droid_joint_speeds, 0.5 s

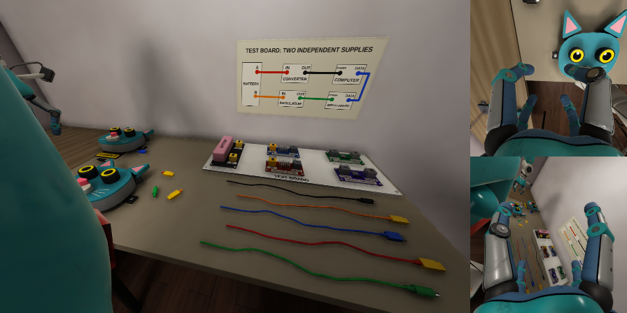R joints 36 57 -3 139 117 -53 82, 287 -111 454, 1 98 -18, 99 -3 -11, 126, tips 0 -73 123, 72 0 123, 0 72 123, -72 0 123. L joints 10 146 -90 131 -45 14 -56, 41 605 173, -1 10 -100, 98 -21 -3, 65, tips 0 40 123, 38 0 124, 0 -38 123, -38 0 124. Torso joints 543. Base. Head 46 31. Camera 137 64 310, 60 61 -52, 72 -70 0

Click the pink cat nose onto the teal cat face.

[0.00, 0.00, 0.00, 0.00, 0.00, 0.00, 0.00, 0.00, 0.000, 0.000, 0.000, 0.000, 0.000, 0.000, 0.000, 0.000, 0.000, 0.000, 0.000, 0.000, -0.23, 0.00, -0.03, -0.22, 1.21, -0.01, -1.27, 0.32, 0.000, 0.005, 0.000, 0.005, 0.000, -0.001, 0.000, -0.003, -0.001, -0.005, 0.000, -0.001, 0.001, 0.000, 0.000, 0.000, 0.00, 0.00]
